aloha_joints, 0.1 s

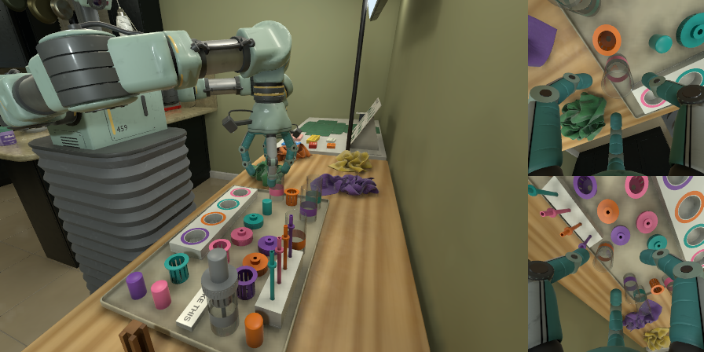R joints 99 17 -89 76 -122 118 84, 563 -70 229, -1 0 -100, -44 90 0, 72, tips 0 -46 147, 37 21 147, -37 21 147. L joints 92 43 -92 106 -124 109 -61, 488 210 148, 0 0 -100, 1 -100 0, 71, tips 0 45 147, 37 -21 147, -37 -21 147. Torso joints 404. Base. Camera 739 -537 431, -35 85 -39, 93 37 -2
[1.611, 0.746, -1.599, 1.847, -2.157, 1.897, -1.070, 0.50, 0.000, 0.045, 0.147, 0.037, -0.021, 0.147, -0.037, -0.021, 0.147, 1.730, 0.296, -1.546, 1.330, -2.136, 2.067, 1.458, 0.50, 0.000, -0.046, 0.147, 0.037, 0.021, 0.147, -0.037, 0.021, 0.147, 0.404, 0.000, 0.000, 0.000]

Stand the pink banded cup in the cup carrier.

[1.611, 0.746, -1.600, 1.847, -2.157, 1.897, -1.070, 0.45, 0.000, 0.043, 0.147, 0.036, -0.020, 0.147, -0.036, -0.020, 0.147, 1.677, 0.153, -1.592, 1.031, -2.129, 1.971, 1.223, 0.45, 0.000, -0.043, 0.147, 0.036, 0.020, 0.147, -0.036, 0.020, 0.147, 0.404, 0.000, 0.000, 0.000]
